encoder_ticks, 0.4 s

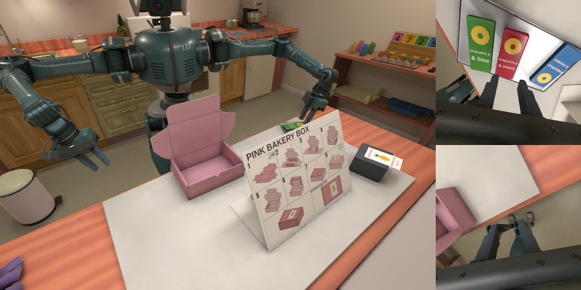R joints 108 71 -114 103 -68 71 30, 436 -311 968, 3 35 -94, -6 -93 -35, 34. L joints 102 92 -114 83 -73 83 72, 339 548 909, -3 -28 -96, 99 -10 0, 34. Torso joints 399. Base. Camera 1026 -99 1426, -75 24 -61, 31 95 -1
3274,2861,755,3222,1271,2853,2389,34,3210,3096,755,2990,1219,2995,2869,34,399,0,0,2048

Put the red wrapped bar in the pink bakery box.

3274,2860,755,3222,1271,2854,2390,34,3191,3092,742,2986,1226,2966,2854,54,399,0,0,2048
